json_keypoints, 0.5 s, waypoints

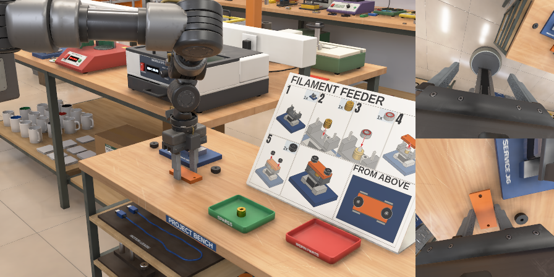R 466 -352 14, 0 0 -100, 100 -10 0, 43. L 373 104 333, 0 0 -100, 0 -100 0, 110. Base. Camera -421 -1260 596, 68 64 -36, 68 -73 -1
{"right": {"points": [465.4, -352.2, 134.0, 434.2, -348.7, 14.0, 496.9, -355.0, 14.0]}, "left": {"points": [373.0, 104.4, 453.3, 373.1, 39.4, 333.3, 372.9, 169.4, 333.3]}, "base": [0.0, 0.0, 0.000]}

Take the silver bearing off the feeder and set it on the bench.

{"right": {"points": [465.8, -352.1, 152.9, 430.4, -348.5, 32.9, 501.1, -355.6, 32.9]}, "left": {"points": [373.0, 104.5, 453.4, 373.1, 39.4, 333.4, 373.0, 169.4, 333.3]}}
